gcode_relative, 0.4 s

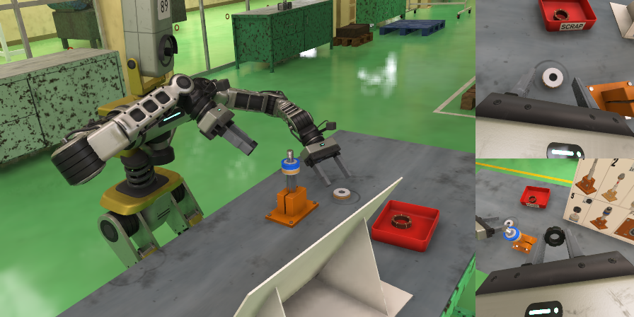R 453 -114 265, 74 20 -65, 36 -92 13, 37. L 549 199 54, 68 -31 -66, -41 -91 0, 73. Base. Camera 990 -915 663, -53 74 -40, 83 55 -9

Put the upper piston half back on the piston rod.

T1 G91 G1 X0.0 Y0.0 Z0.0 A0.0 B0.0 C0.0 S27.3
T2 G91 G1 X7.2 Y-3.8 Z-12.4
